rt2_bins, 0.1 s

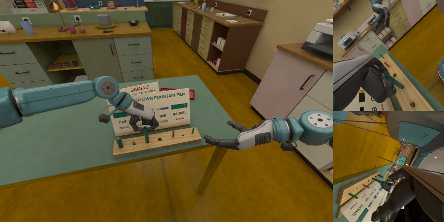R 414 -214 160, 76 47 -44, -53 85 0, 96, tips 15 -12 123, 21 104 125, 4 106 126. L 495 38 94, -5 1 -100, -5 100 1, 4, tips 18 -33 106, 19 -60 108, 7 -44 63. Base. Head -6 43. Camera 146 -8 520, 73 -7 -68, -10 -99 0

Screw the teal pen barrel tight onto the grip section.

0 128 128 128 128 128 128 1 128 128 128 128 128 128 128 128 128 129 128 128 127 126 88 255 128 128 128 128 128 128 128 128 128 128 128 128 128 128
